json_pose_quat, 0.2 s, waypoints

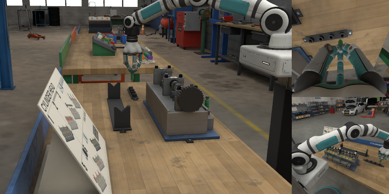R 590 -500 120, 0 0 -100, -90 -44 0, 5, tips 0 -9 147, 9 -3 147, 6 10 147, -7 10 146, -10 -2 148. Base. Camera 825 1316 466, -16 -95 -26, -99 17 1
{"arm": {"position": [0.590, -0.500, 0.120], "rotation": [0.000, 0.849, -0.528, 0.001], "gripper": 0.005, "thumb": [0.000, -0.009, 0.147], "index": [0.009, -0.003, 0.147], "middle": [0.006, 0.010, 0.147], "ring": [-0.007, 0.010, 0.146], "little": [-0.010, -0.002, 0.148]}, "base": [0.000, 0.000, 0.000]}

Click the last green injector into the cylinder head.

{"arm": {"position": [0.570, -0.469, 0.158], "rotation": [0.000, 0.849, -0.528, 0.000], "gripper": 0.003, "thumb": [0.000, 0.007, 0.138], "index": [-0.011, 0.003, 0.133], "middle": [-0.007, -0.009, 0.133], "ring": [0.005, -0.007, 0.134], "little": [0.012, 0.003, 0.133]}}
